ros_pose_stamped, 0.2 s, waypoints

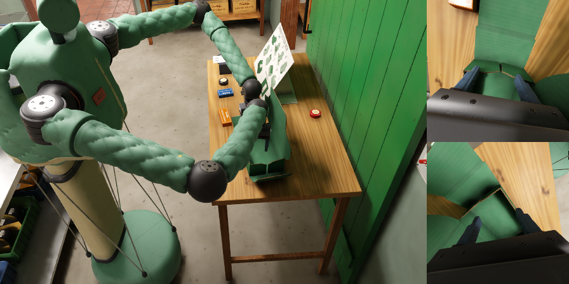R 716 80 148, -2 1 -100, -99 10 2, 75. L 686 289 91, -1 0 -100, 96 28 -1, 77. Base. Camera 749 -1006 1263, -14 70 -70, 99 13 -7
right_pose: {position: {x: 0.7158, y: 0.0797, z: 0.1485}, orientation: {x: 0.671, y: -0.741, z: -0.011, w: 0.002}}
right_gripper: {position: 0.0754}
left_pose: {position: {x: 0.6859, y: 0.2888, z: 0.0911}, orientation: {x: -0.602, y: -0.799, z: 0.003, w: 0.003}}
left_gripper: {position: 0.0774}
base: {forward: 0.0000, left: 0.0000, turn_left: 0.000}

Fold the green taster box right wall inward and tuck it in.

right_pose: {position: {x: 0.7397, y: 0.0422, z: 0.1599}, orientation: {x: 0.498, y: -0.867, z: -0.020, w: 0.003}}
left_pose: {position: {x: 0.6868, y: 0.2895, z: 0.0815}, orientation: {x: -0.600, y: -0.800, z: -0.002, w: 0.000}}
left_gripper: {position: 0.0770}
base: {forward: 0.0001, left: 0.0000, turn_left: 0.000}
